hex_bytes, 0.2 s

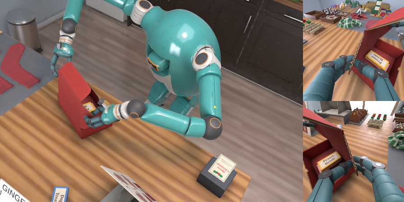R -316 962 1029, -9 58 -81, -99 -1 11, 0, tips 0 -8 144, 12 4 145, -12 10 147. L -142 960 783, -79 57 20, 25 0 97, 0, tips 0 8 144, 12 -5 145, -12 -10 147. Base. Camera 1128, 9 72 68, 99 -12 0

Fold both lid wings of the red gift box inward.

7E97677FC7367FC891FF88008008008008008008007EE7F97E388F8088D47FA763FFF800800800800800800800800800800800800
